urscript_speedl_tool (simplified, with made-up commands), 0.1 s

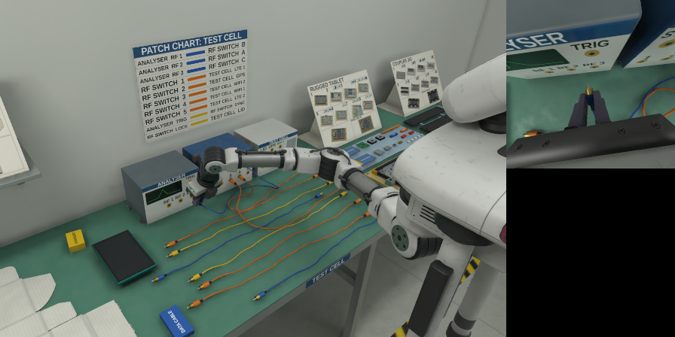R -171 803 1088, -31 90 30, 69 0 72, 13. Base. Camera 1666, 1 52 85, 100 -2 0

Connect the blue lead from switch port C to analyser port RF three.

speedl(in_tool([0.010, 0.015, 0.035, -0.07, 0.01, 0.25]), a=5)
rq_move(255)
set_base([0.000, 0.000, 0.00])
